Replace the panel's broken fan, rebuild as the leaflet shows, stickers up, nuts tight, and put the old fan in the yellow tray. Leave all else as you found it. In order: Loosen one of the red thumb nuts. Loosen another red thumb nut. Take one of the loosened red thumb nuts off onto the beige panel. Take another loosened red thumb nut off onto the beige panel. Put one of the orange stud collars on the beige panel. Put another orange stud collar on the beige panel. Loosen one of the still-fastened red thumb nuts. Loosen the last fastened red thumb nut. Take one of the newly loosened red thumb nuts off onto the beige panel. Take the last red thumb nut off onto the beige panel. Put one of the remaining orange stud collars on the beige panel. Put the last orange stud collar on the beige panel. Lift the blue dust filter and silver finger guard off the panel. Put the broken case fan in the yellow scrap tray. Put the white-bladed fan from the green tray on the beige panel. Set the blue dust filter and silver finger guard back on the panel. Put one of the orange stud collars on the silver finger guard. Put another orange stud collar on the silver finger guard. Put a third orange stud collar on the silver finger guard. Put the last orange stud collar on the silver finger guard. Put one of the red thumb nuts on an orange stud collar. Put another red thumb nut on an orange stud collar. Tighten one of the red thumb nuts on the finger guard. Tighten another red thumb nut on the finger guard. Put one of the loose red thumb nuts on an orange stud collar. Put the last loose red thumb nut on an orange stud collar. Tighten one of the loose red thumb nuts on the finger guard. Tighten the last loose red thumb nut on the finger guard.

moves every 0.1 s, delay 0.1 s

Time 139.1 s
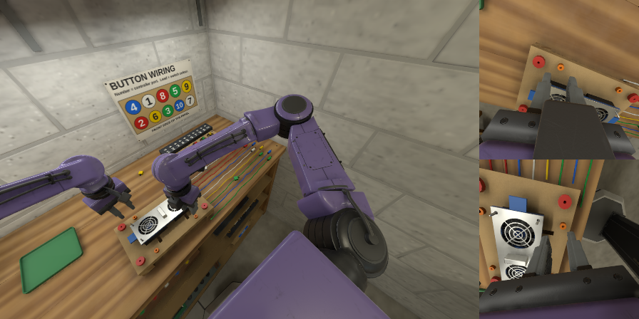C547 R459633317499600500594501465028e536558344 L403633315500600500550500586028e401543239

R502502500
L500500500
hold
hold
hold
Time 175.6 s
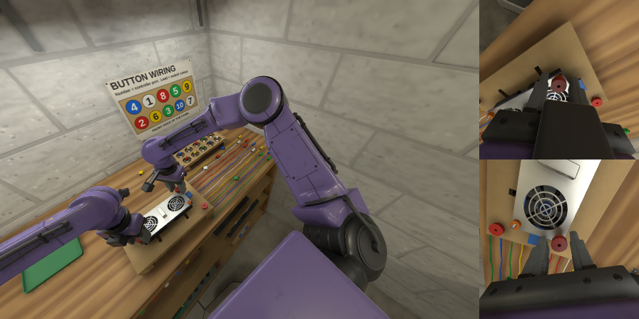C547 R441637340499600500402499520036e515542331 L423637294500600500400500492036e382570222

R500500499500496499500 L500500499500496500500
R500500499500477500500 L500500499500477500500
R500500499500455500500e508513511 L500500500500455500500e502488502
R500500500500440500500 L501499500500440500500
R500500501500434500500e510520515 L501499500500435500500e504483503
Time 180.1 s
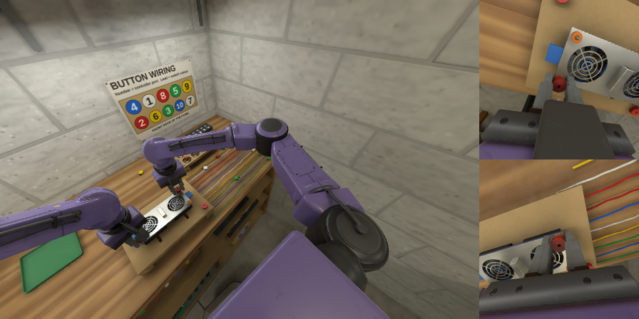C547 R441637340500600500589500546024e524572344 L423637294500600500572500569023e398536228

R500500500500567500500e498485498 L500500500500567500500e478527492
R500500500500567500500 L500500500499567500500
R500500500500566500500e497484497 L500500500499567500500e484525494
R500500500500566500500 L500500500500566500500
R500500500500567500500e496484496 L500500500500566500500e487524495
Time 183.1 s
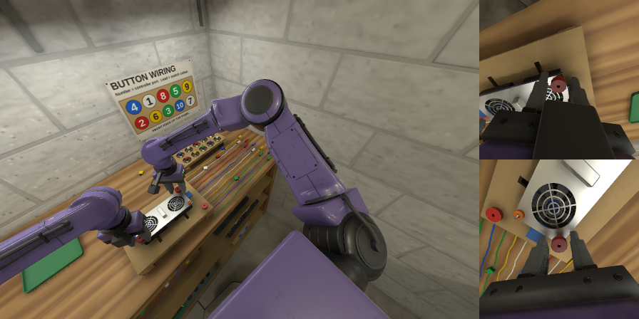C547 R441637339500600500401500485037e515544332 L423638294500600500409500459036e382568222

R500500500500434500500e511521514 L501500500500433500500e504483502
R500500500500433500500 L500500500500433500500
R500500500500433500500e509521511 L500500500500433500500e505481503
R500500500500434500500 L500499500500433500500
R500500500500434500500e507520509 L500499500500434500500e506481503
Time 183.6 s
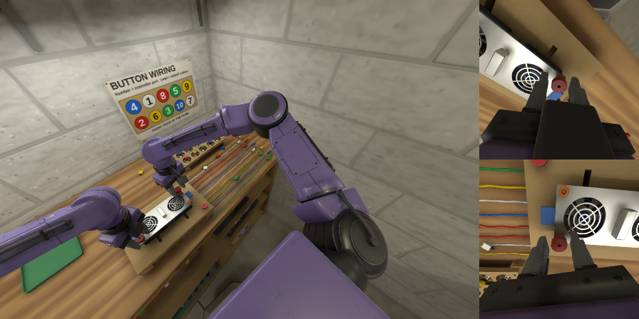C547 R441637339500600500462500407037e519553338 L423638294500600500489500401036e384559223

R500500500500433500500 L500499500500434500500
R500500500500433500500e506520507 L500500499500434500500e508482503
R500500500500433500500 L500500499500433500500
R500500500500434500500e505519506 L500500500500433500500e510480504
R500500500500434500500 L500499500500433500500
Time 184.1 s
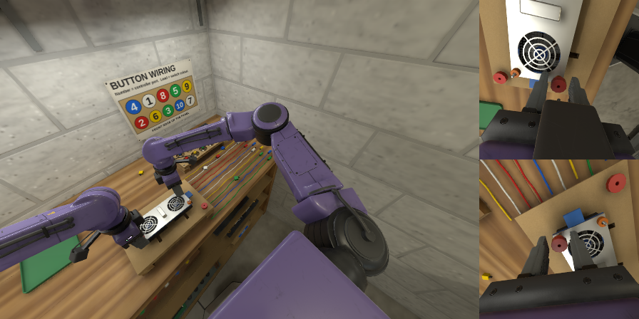C547 R441637340500600500569500427037e522563342 L423637294500600500586500449036e389548225

R500500500500434500500e504519504 L500500500500434499500e513479505
R500500499500433500500 L500500500500434499500
R500500499500433500500e504518503 L500500500500433500500e517478506
R500500500500433501500 L500499500500433500500
R500500500500434501500e503518502 L500500500500433500500e520478507
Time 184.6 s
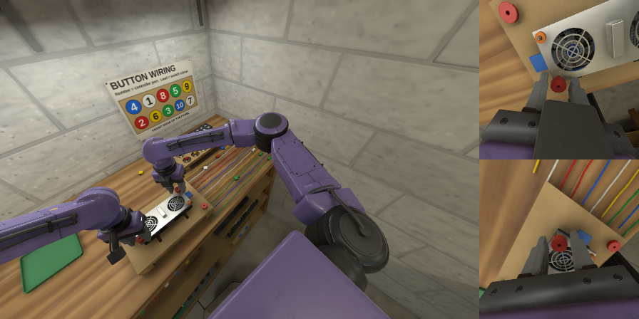C547 R441637339500600500599500512037e523569343 L423637294500600500592500539036e395540227

R500500500500434500500 L500500500500434500500
R500500500500433500500e501517501 L500500500500434500500e524478508
R500500500500433500500 L500499500500434500500
R500500500500433500500e502517500 L500499499500433500500e528480509
R500500500500434500500 L500499500500433500500
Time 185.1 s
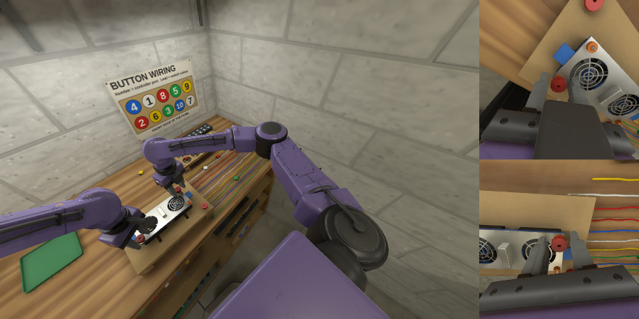C547 R441637339500600500540500592037e524577344 L423637294500600500513500599036e405530231

R500500500500433500500e501517499 L500500500500433500500e530483509
R500500500500437500500 L500500500500438500500
R500500500500456500500 L500500500500457500500
L500500500500479500500
hold
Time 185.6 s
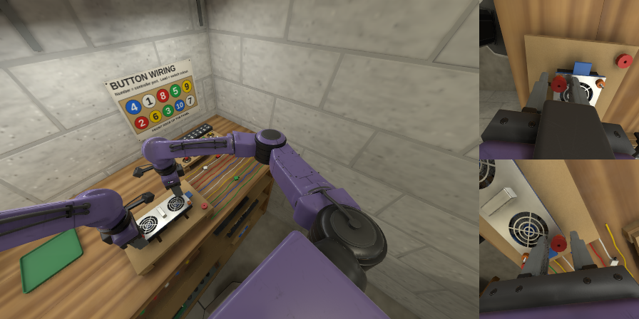C547 R441637339500600500454500589037e524583343 L423637294500600500431500573036e418523235

R500500499500499500464 L500500500501499500464
hold
hold
hold
R500500500500504501500 L500500499500504500500
R500500500500524500500e500499500 L500500499500524500500
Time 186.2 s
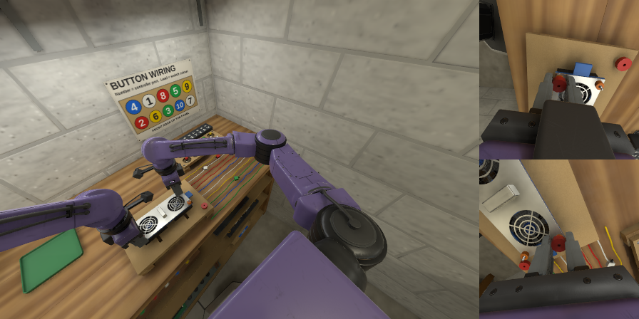C547 R441637339500600500452500588023e524583344 L423637294500600500429500571024e419522235

R500500500500546500500 L500500499500546500500
R500500500500561500500 L500500499500561500500
R500500500500565500500e500486501 L500500499500566500500
R500500500500566500500 L500500500500567500500
R500500500500567500500 L500500500500567500500e469522490
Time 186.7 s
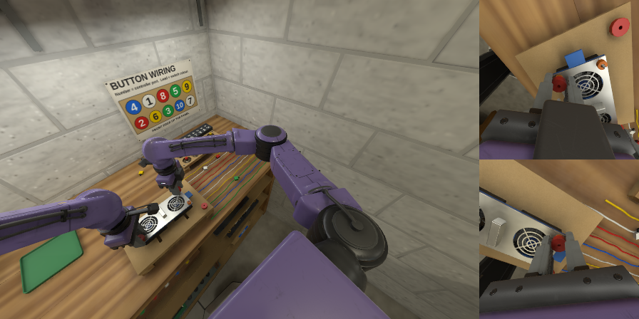C547 R441637339500600500515500599023e524579344 L423638294500600500488500599024e411526233

R500500500500567500500 L500500500500566500500
R500500500500567500500e499485499 L500500500500566500500e471525490
R501500500500567500500 L500500500500566500500
R501500500500567500500e498485498 L500500500500567500500e476526492
R501500500500567500500 L500500500499567500500
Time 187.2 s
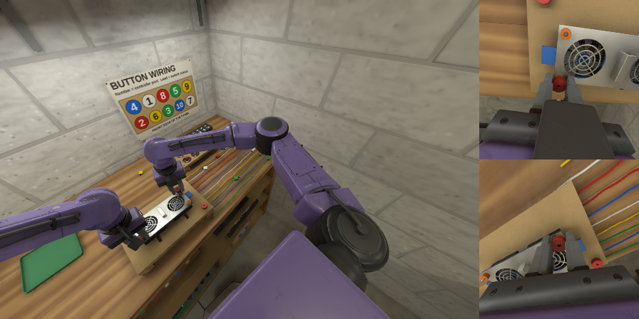C547 R441637340500600500593500537023e524572344 L423637294500600500579500561023e398536228

R500500500500567500500e496485497 L500500500499567500500e481525494
R500500500500566499500 L500500500499566500500
R500500500500566500500e496485496 L500500500500566500500e485524494
R501500500500567500500 L501500500500566500500
R501500500500567500500e496483495 L501500500500567500500e488523495
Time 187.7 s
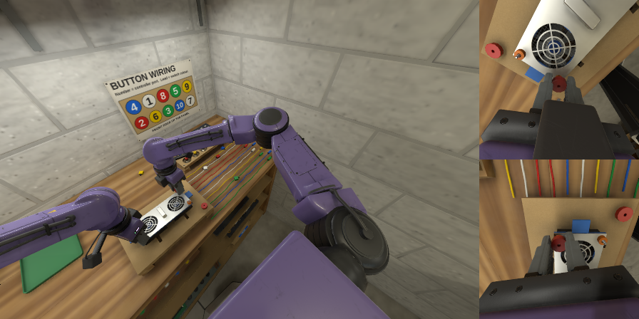C547 R441637340500600500579500439023e523564342 L423638294500600500593500462023e390547225

R501500500500567500500 L501500500500567500500
R501500500500567500500e494483493 L501500500500567500500e489524496
R501500500500567500500 L501500500500567500500
R501500500500567500500e493483492 L501500500500567500500
R501500500500567500500 L501500500500567500500
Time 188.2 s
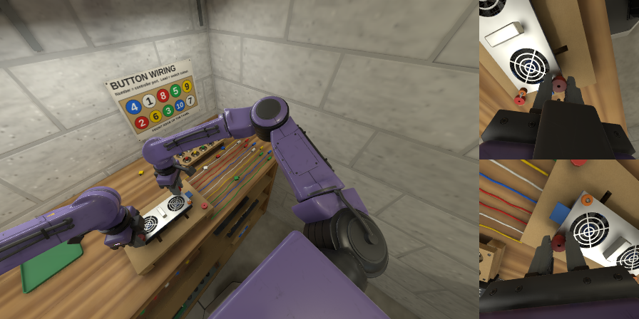C547 R441637339500600500477500403023e520554339 L423638294500600500505500400024e385558223

R501500500500568500500e492482490 L501500500500567500500e494520497
R500500500500568500500 L500500500500568500500
R500501500500568500500e490481487 L500500500500568500500e495521497
R500501500500568500500 L500500500500568500500
R501500500500565500500e490483486 L500500500500564500500e497519498
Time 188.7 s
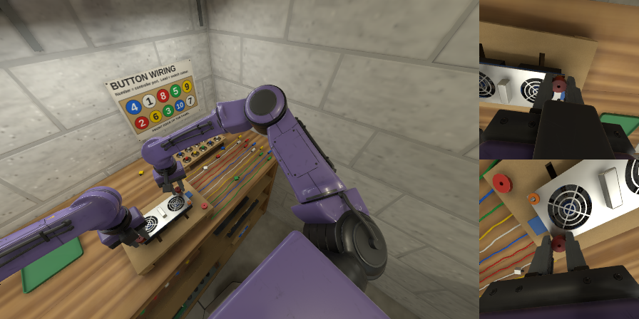C547 R441637339500600500408500460024e517547335 L423638294500600500423500436023e383565222

R501500501500546500500 L501500500500546500500
L501500500
L501500500500508500500
hold
R500500500500501500500
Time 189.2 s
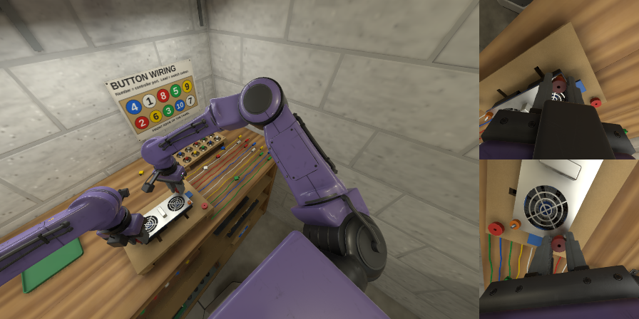C547 R441637340500600500402500519024e515543331 L423638294500600500400500491024e382569222

hold
R500500500500501500513 L501500500500501500512
hold
R501500500500500500500
hold
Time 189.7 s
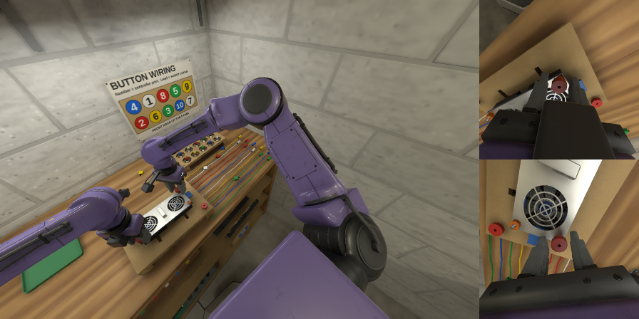C547 R441637339500600500402500520037e514543331 L423638294500600500400500492036e382570221

R500498500 L500498500
R500492500 L500492500
R500485500500497500500 L500484500500498500500
R503483498500479500500 L498483501500486500500
R507486496500459500500e515504510 L494485503500472500500
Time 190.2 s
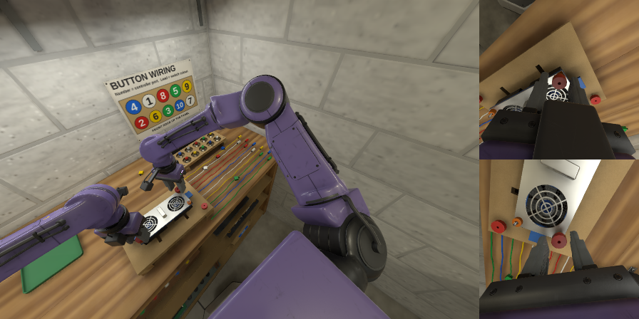C547 R441633339500600500401500513037e516541331 L423633294500600500401500487036e382567221

R513491494500444500500e522509515 L488491506500456500500e502487500
R518495492500440500500e525511517 L482495509500445500500e503487500
R521498491500439500500e526511516 L479497511500439499500e503486501
R522499490500439499500e526512515 L477499511500437500500e504485502
R523500489500439499500e525513514 L478499510500436500500e505485504
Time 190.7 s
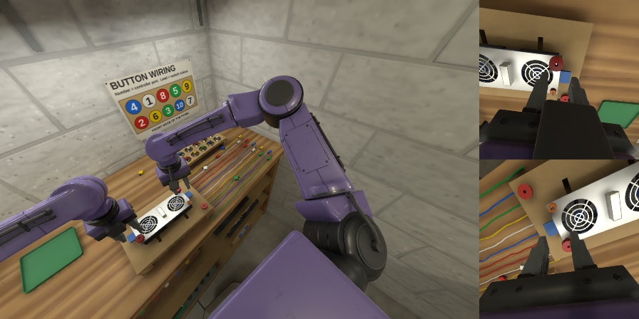C547 R448631336499600500423500437037e525544336 L416631297500600500434500425036e383562221

R523500489500439499500e525515513 L478500510500436500500e505486504
R523500489500439500500e525515511 L477499511500436500500e506486505
R523500489500439500500e525516510 L478500511500436500500e507486506
R522500490500439500500e524516509 L478499511500436500500e507486507
R522500490500439499500e523516508 L478500510500436500500e507487507
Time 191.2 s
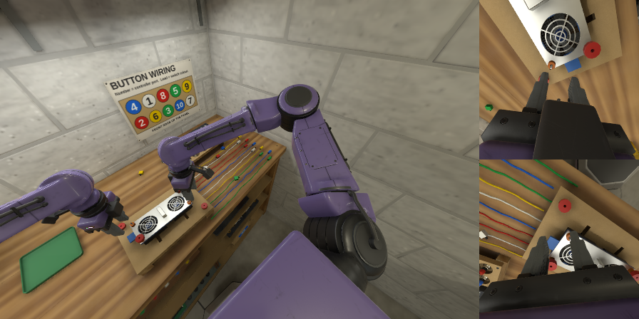C547 R458631331499600500507500400037e537550342 L406631302500600500527500404036e386555223

R522502490500439499500e521517507 L478502510500436500500e508488509
R521505490500440499500e520518506 L479505510500438500500e509490510
R516508492500443500500e515518505 L484507507500448500500e508492509
R510509495500449500500e509517504 L490508505500460500500e506495507
R505507498500463500500e504513503 L495507502500474501500e504497505
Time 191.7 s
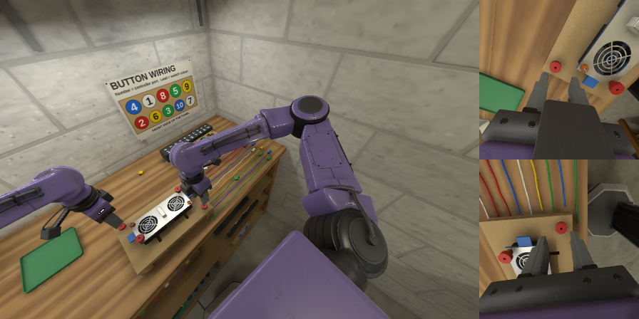C547 R467632327500600500584501446037e546558345 L398633306500600500593500464036e389550227

R502505499500477499500 L498504501500485500500
L499502500500494500500
R500501499500496500500
hold
hold
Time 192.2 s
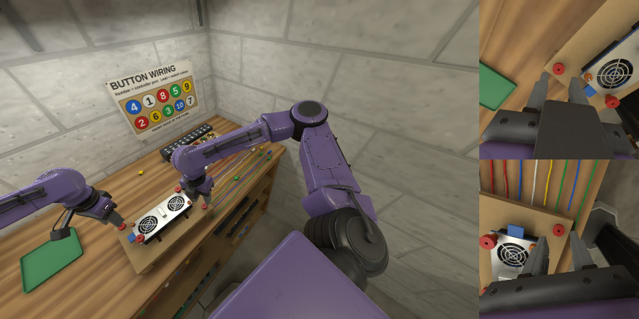C547 R468634327500600500596500472037e547562346 L397634307500600500598500482036e390550228

hold
hold
R499517500 L499505501
R499532501 L499512502
R499531501 L499522502
R499517501 L499529502
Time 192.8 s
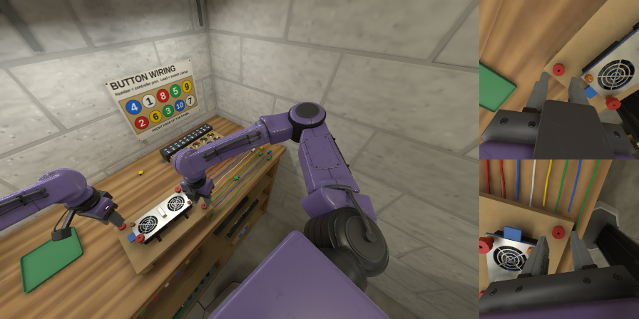C546 R467641327500600500596500472037e546565347 L396637307500600500598500482036e390551230

R499509501 L500528500
R500510499 L500522499
R500510499 L500513499
R500508500e500507501 L500508500
R500504500 Le498504499
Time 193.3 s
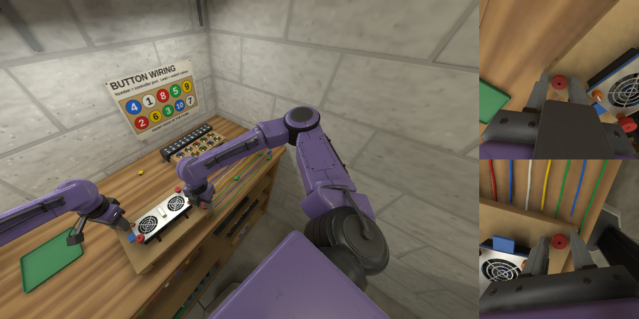C547 R467646327500600500596500472037e545567347 L396647307500600500598500481036e390555232

hold
hold
R500500500500500500464 L500500499500500500464
R500500500 L500500500
hold
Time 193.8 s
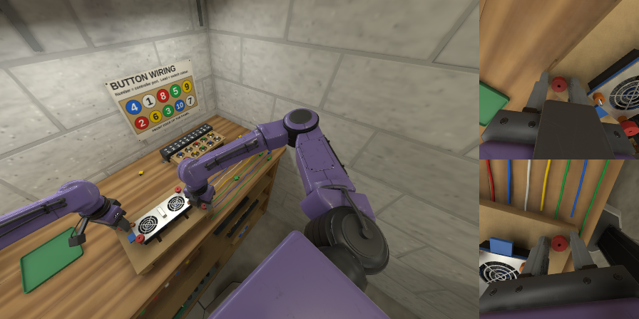C547 R467647327500600500596500472024e545568347 L396647307500600500598500482023e389556232

hold
hold
hold
R500489500 L500489499
R500479500500497500500 L500479500500497500500
R500472500500479500500 L500471500500480500500
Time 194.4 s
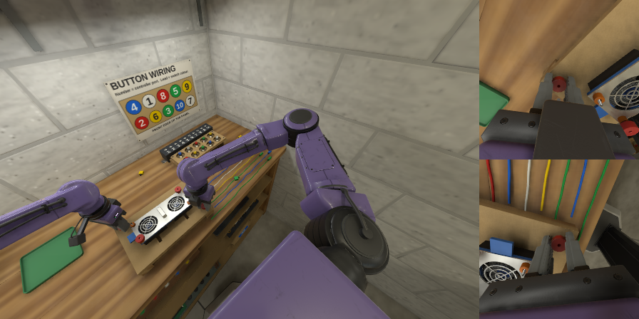C547 R467647327500600500596500472024e545568347 L396647307500600500598500482023e390556232

R501472499500460500500e506497500 L501472499500462500500e508478498
R500475500500446500500e504503500 L502475499500449500500e511475499
R497480500500442500500e501506501 L504480500500445500500e513476502
R489486500500440499500e491507501 L511486500500444500500e517475505
R480491500500440500500e482509501 L519491499500444500500e520475507
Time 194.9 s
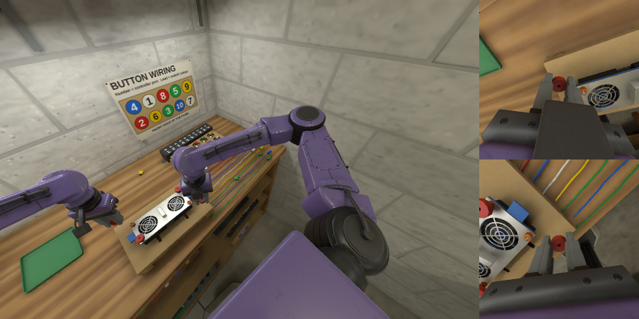C547 R466634327500600500593500538024e546567347 L397634307500600500590500544023e395543231

R474495500500440500500e477512500 L525495498500444500500e524474509
R473498501500441501500e476514500 L526498498500444499500e526476511
R477501500500444501500e479515499 L523500498500447499500e525479511
R483502500500450501500e484514499 L518501498500453499500e522484510
R489502500500464500500e490511499 L511501499500466500500e516489507
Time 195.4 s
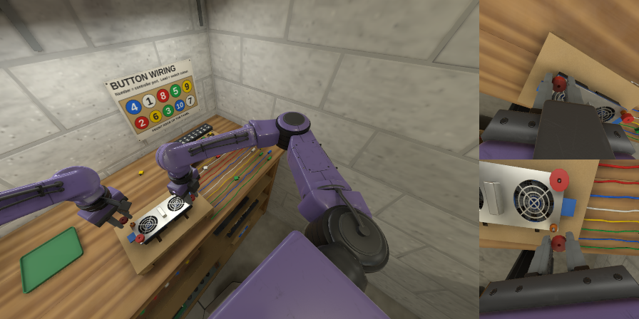C547 R456633327500600500527500596024e537572346 L407633307500600500526500597023e406533235

R494501500500478500500 L506501500500479500500
R497500500500490500500 L502500500500490500500
hold
hold
hold
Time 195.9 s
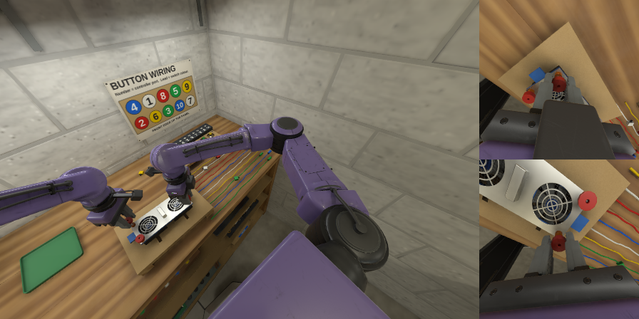C547 R454633327500600500500500600024e535574346 L409633306500600500500500600023e408531237

R500505500 L500506500
R500510499 L500510499
R500511499 L500512499
R500508500 L500508500
hold
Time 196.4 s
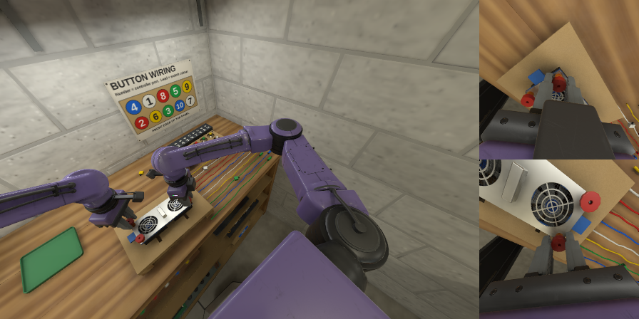C547 R454636327500600500500500600024e535576347 L409636306500600500500500600023e408533238

hold
hold
hold
R499501500500523500500 L499502500500523500500
R499501500500546500500e500491500 L499502500500546500500e481514492
R499501500500562500500 L499502500500563500500
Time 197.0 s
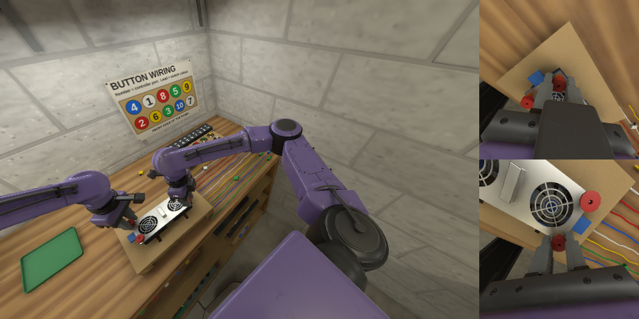C547 R453636327500600500506500600024e535575347 L409637306500600500506500600023e407533238

R499501500500566500500e499486499 L499502500500566500500e475521490
R499501500500567500500 L499502500500567500500
R500501500500567500500e498484498 L499502500500568500500e478523492
R500501500500566500500 L499502500499568500500
R500501500500566500500e497484497 L499502500500568500500e482524493
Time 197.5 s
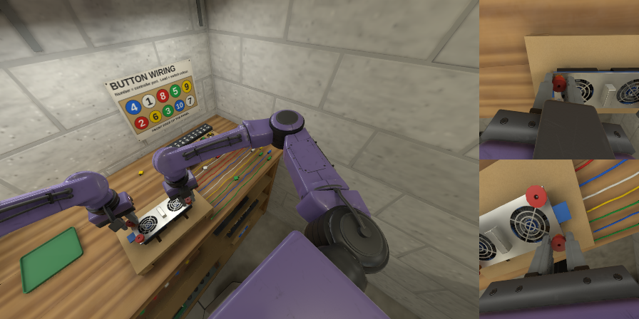C547 R453636327500600500588500548024e534568346 L409637306500600500587500549023e397541233

R499501500500567500500 L499502500500567500500
R499501500500567500500e496483496 L498502500500567500500e485523494
R499501500500567500500 L498502500500567500500
R499501500500567500500e495483495 L498502500500568500500e488523495
R499501500500567500500 L498502500500568500500
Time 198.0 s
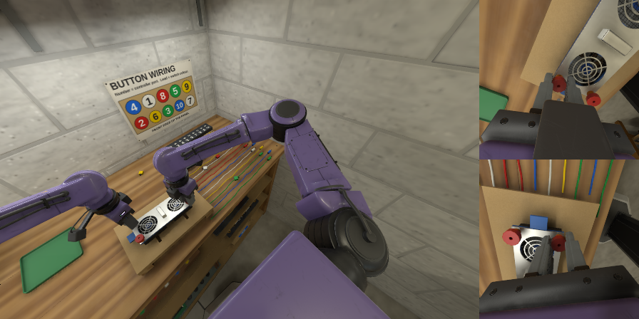C547 R453636327500600500586500449024e533560344 L409637306500600500586500450023e390551231

R499501500500567500500e495482494 L498502500500568500500e490523495
R499502500500566500500 L498502500500567500500
R499502500500566500500e493481492 L498502500500567500500e492521496
R499502500500567500500 L498502500500567500500
R499502500500567500500e492480489 L498502501500568500500e494521496
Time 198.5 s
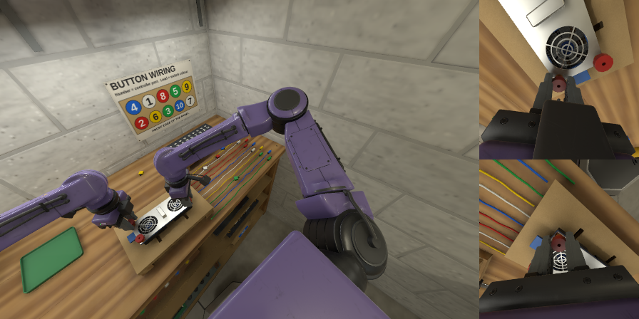C546 R453637327500600500500500400024e530551341 L409637306500600500500500400023e386560229

R499502500500567500500 L498502501500568500500
R499502500500566500500e491480487 L498502501500567500500
R499502500500567500500 L498502501501567500500
R499502500500567500500e489479484 L498502501500567500500e496519497
R499502500500567500500 L498502501500568500500
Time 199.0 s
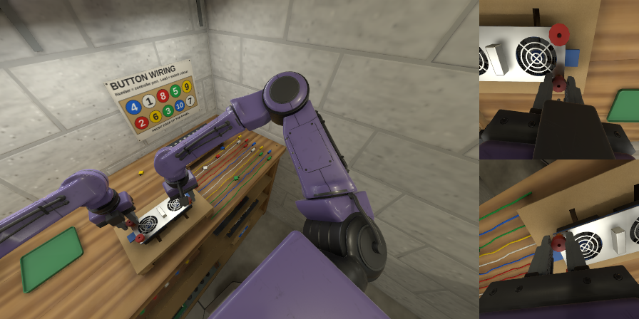C546 R453636327500600500414500450024e526541336 L409637306500600500414500449023e384567228

R500502500500566500500e487479480 L498502501500568500500e497520497
R500502501500566500500 L498502501500568500500
R500502501500563500500e486481478 L498502501500564500500e499518498
R500502501500544500500 L498502501500544500500
R500502501500522500500 L498502501500522500500
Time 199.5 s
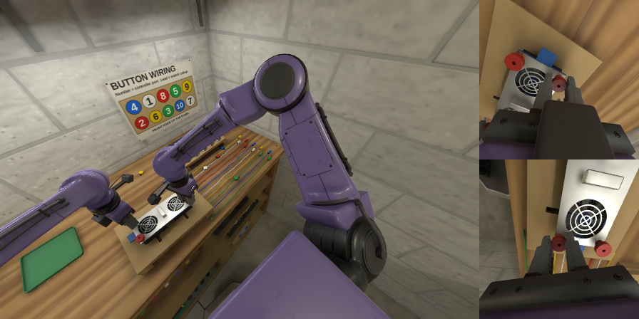C546 R454636328500600500417500555024e520530325 L410637307500600500416500555023e384576227

hold
hold
hold
R500502501500499500512 L498502501500500500513
hold
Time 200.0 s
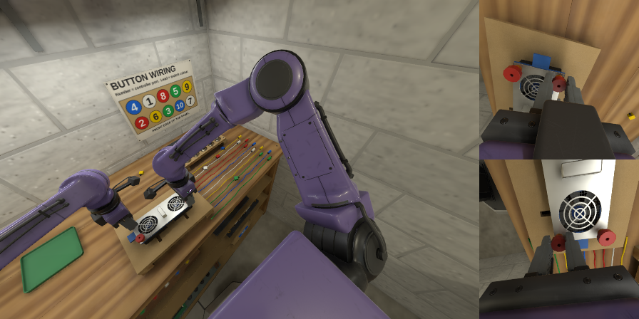C546 R454637328500600500424500565035e519530324 L409637307500600500423500564032e384577227

L499501501
hold
R500499499500487500500 L501499499500488500500
R500499499500465500500e508511514 L501499499500466500500
R500500499500446500500 L500500500500446500500
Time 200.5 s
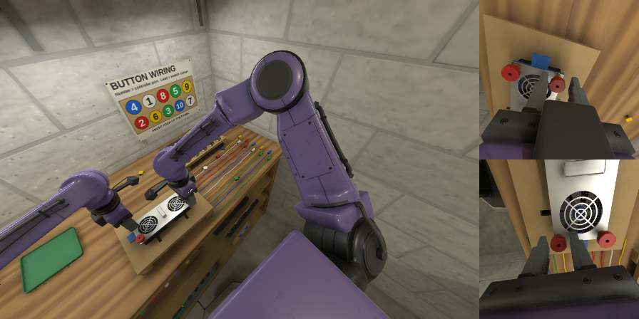C546 R454637327500600500418500557036e520530325 L409637306500600500418500557036e384577227

R500500501500436500500e515522523 L500500501500436500500e501486501
R500500500500434500500 L500500501500434500500
R500500500500433500500e514525521 L500500500500433500500e501486501
R500500499500433500500 L500499499500433500500
R500500500500433500500e511524518 L500500499500433500500e503484500
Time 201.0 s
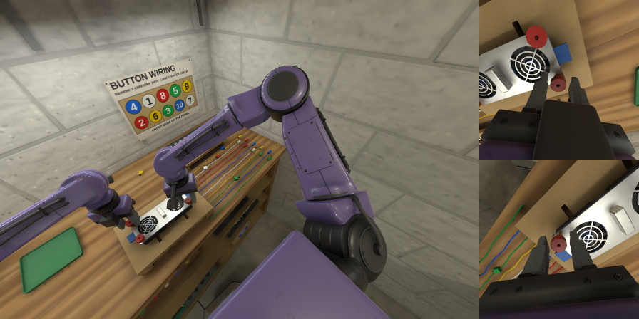C547 R454636327500600500407500463036e525538333 L409637306500600500407500463036e384570227

R500500500500434500500 L500500500500433500500
R500500501500434500500e509524514 L500500500500433500500e504484502
R500500500500434500500 L500499500500434500500
R500500500500433500500e507523511 L500499500500434500500e506483503
R500500500500433500500 L500499500500433500500
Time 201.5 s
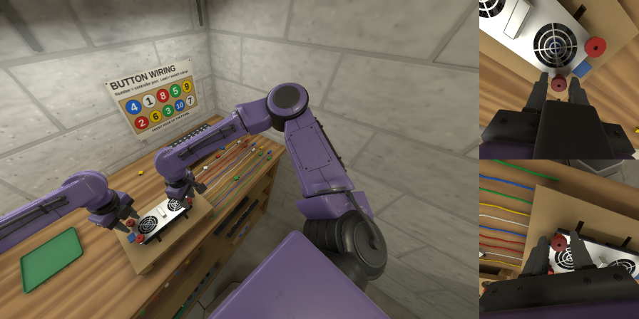C547 R454637327500600500485500401036e530549340 L409637306500600500485500401036e386562228

R500500500500433500500e506522509 L500500500500433500500e507482504
R500500500500434500500 L500500500500433500500
R500501500500434500500e505521507 L500500500500434500500e509482505
R500500500500434500500 L500500500500434500500
R500500500500433500500e504520505 L500500500500434500500e511482505
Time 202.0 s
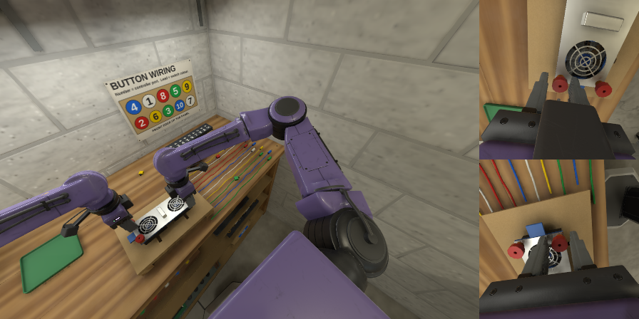C547 R454637327500600500584500445036e533560344 L409637306500600500584500445036e390552230

R500500500500433500500 L500500500500433499500
R500500500500433500500e504520504 L500500499500433499500e513481506
R500500500500434501500 L500499500500433500500
R500500500500434501500e504519503 L500499500500433500500e516480508
R500500500500433500500 L500499500500434500500
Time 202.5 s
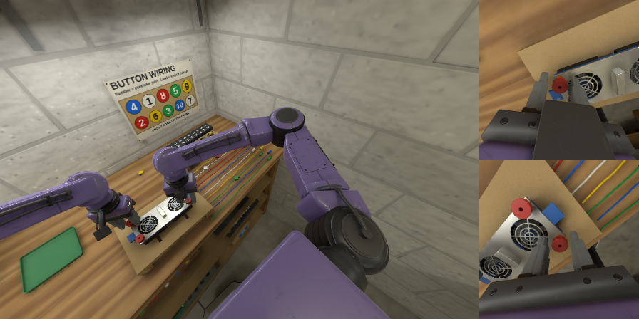C547 R454637327500600500594500535036e534567346 L409637306500600500594500535036e395544233

R500500500500433500500e503519502 L500500500500434500500
R500500500500433500500 L500500500500434500500
R500500499500434500500 L500500500500433500500e523483509
R500500499500446500500 L500499500500446500500
R500500499500468501500 L500499499500468500500
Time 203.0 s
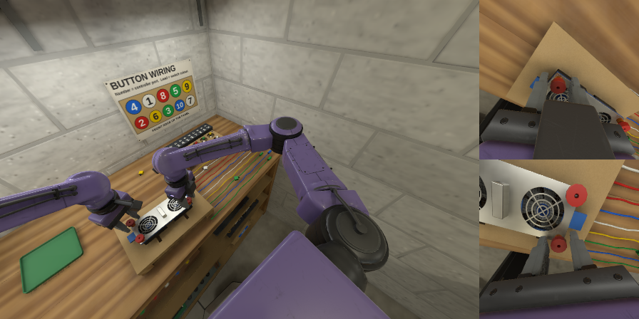C547 R454636327500600500518500598036e535574346 L409637306500600500518500598036e405535237

R500500500
hold
R500500500500500500464 L500500500500500500464
hold
hold
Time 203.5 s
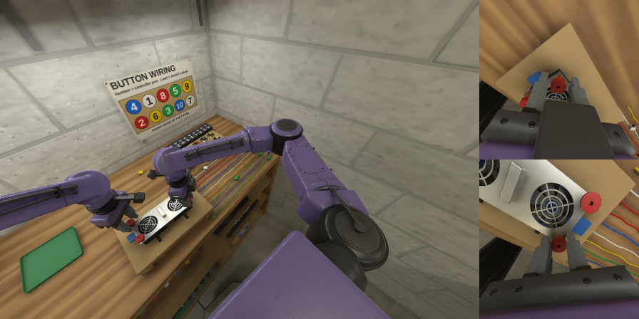C547 R454636327500600500499500600023e535576346 L409637306500600500499500600024e408533238

hold
R500500500500512500500 L500500500500513500500
R500500500500534500500e500493500 L500500500500535500500
R500500500500554500500 L500500500500554500500
R500500500500564500500e498486499 L500501500500564500500e475520490
